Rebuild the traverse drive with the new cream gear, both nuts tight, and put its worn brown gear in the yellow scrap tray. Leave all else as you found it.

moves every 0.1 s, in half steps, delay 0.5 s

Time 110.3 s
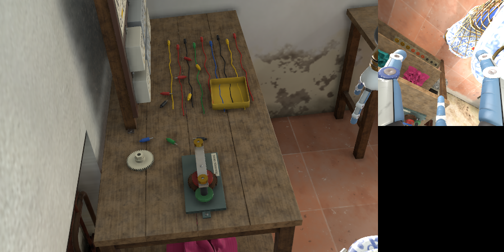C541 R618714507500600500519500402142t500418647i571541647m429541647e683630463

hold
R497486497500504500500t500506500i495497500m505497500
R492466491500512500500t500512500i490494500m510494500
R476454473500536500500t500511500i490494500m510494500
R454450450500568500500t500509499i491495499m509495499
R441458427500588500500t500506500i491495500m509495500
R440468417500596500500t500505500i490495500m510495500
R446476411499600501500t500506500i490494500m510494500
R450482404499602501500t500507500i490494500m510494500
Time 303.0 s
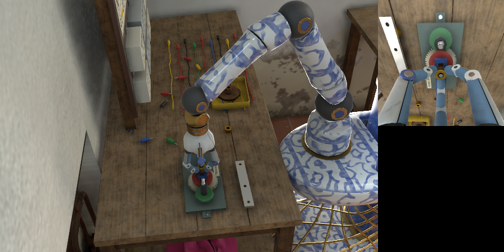C541 R488731469500600499410500543019t500482646i515508646m484509646e554633503

Rt500497500i502501500
Ri502501500
Ri502501500
Rt500499500m499501500
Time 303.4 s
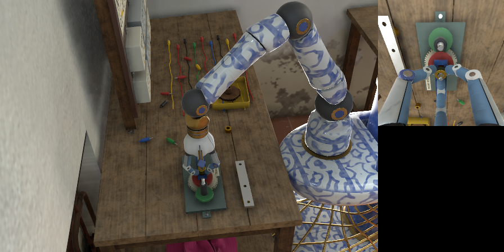C541 R488733469500600499410500543023t500481646i516509646m483510647e553634503

hold
Ri501501500
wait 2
R500478500
R501454501t500497500i503501500m497501500
R505438512
R510436526
R522456556
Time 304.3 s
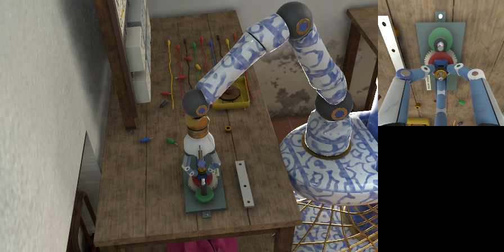C541 R488733469500600499410500543030t500477646i520511646m480512647e553634503

R532482582
R535502595
R535514595
R535524595
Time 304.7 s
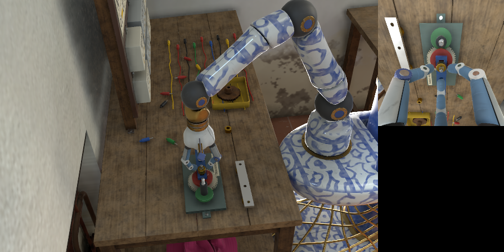C541 R488725470500600499410500543034t500475647i522512646m478512647e557632503

R536530592
R534534591
R533538589
R531542588
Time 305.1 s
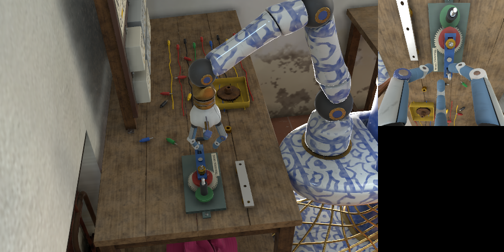C541 R494720485499600499410500543036t500474647i523513646m477513647e568628507

R532546585
R529554579
R525556569
R519550548
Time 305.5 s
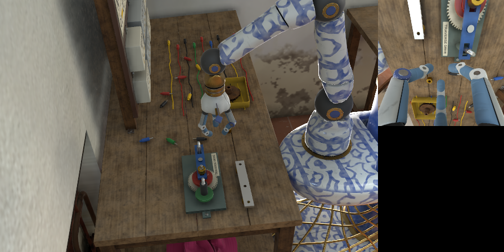C541 R502726505500600499410500543036t500474647i523513646m477513647e574626510

R510540526
R504522510
hold
hold
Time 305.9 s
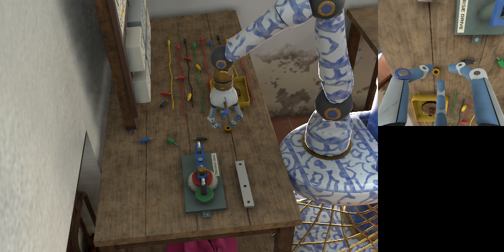C541 R508736524500600499410500543036t500474647i523513646m477513647e574626513

hold
R500512500
R500522500
R500524500
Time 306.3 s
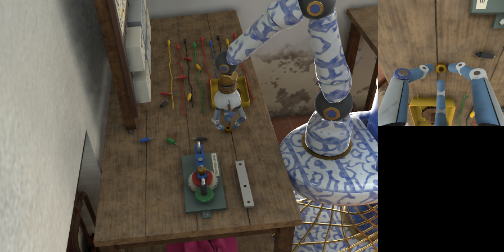C541 R511745531500600499410500543036t500474647i523513646m477513647e570627516

R500520500
R500512500
hold
hold
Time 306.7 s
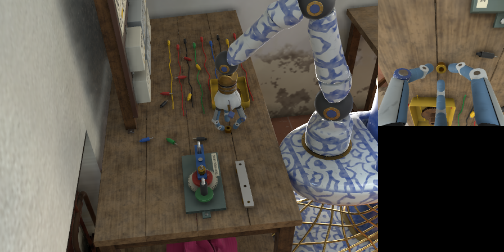C541 R511746531500600500410500543036t500474647i523513646m477513647e569628516

Rt500503500i498499500m503499500
Rt500508500i493497500m504498500
Rt500505500i491496500m504498500
Rt500505500i496498500m504497500
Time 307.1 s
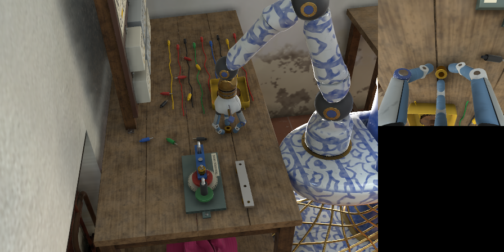C541 R511750531500600500410500543036t500474647i523513646m477513647e566629517

Rt500504500i496498500m504497500
Rm504497500
Rt500502499i497498499m503498499
Rt500505497i493495496m507496496
Rt500508496i489493494m511494494
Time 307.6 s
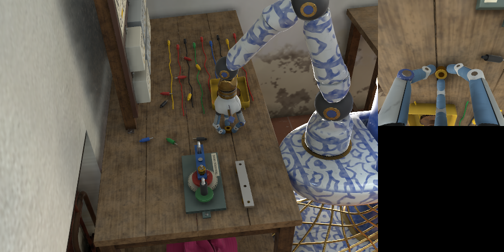C541 R511750531500600500410500543026t500480647i518510646m480511647e566629517

hold
Ri490495495
Rm509495495
hold
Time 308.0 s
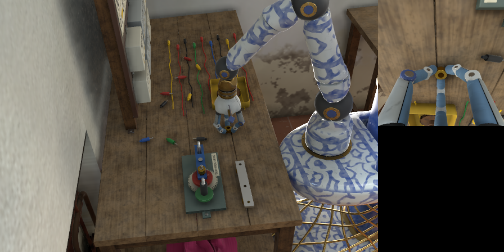C541 R511750531500600500410500543021t500482647i516509647m483510647e566629517

hold
R500478500
R499456499
R491438484
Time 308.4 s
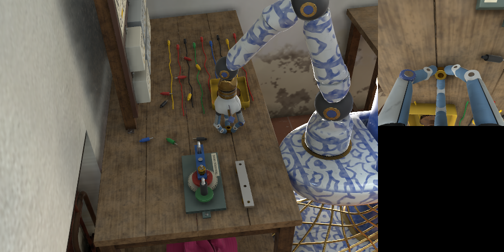C541 R511750531500600500410500543019t500482646i514508646m484509646e566629517

R479430465
R467428449
R459438437
R455446430
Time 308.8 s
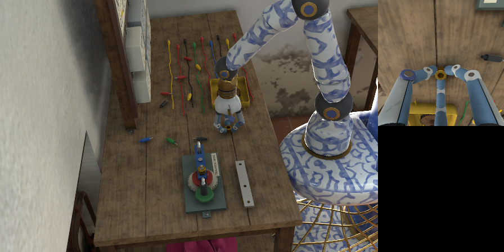C541 R511748531500600500410500543019t500482646i514508646m484509646e567628517

R454452426
R451458423
R451466423
R451472423
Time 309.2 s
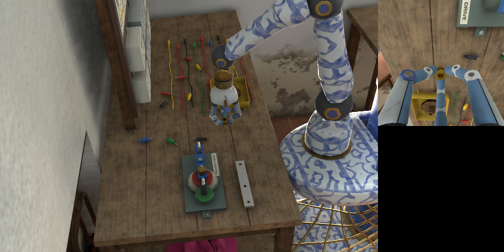C541 R507734524500600500410500543019t500482646i514509646m484509646e574626513

R452482427
R464500446
R477512466
R491510484
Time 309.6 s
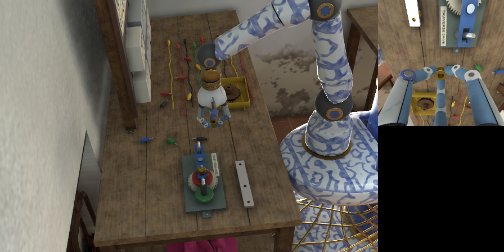C541 R497724509500600500410500543019t500482646i514509646m484509646e571627511

R497504494
hold
hold
R500502500
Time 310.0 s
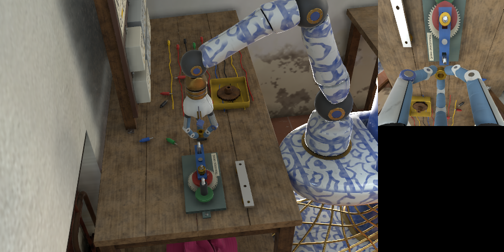C541 R488720494500600500410500543019t500482646i514509646m484509646e563629508

R499504499500500503500
R499506499
R500508500
R500510500
R500512500i492494495e493504507
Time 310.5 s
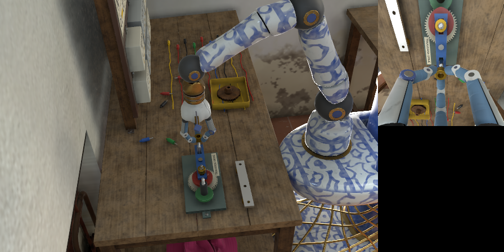C541 R486721492500600500410500543019t500482646i514509646m484509646e561630508

R500512500
R500512503
R500510500
R500510500
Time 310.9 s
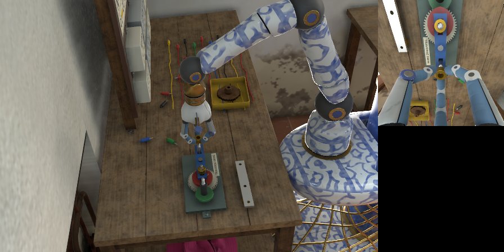C541 R486723492499600499410499543019t500482646i514509646m484509646e561630508

R500512500
R500512500
R500510500
R500510500
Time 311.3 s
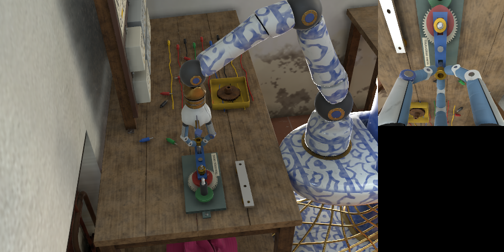C541 R486726491499600499410499543019t500482646i514508645m484509646e560630509

R500508500
hold
hold
Rt500508496i491495496m509494496
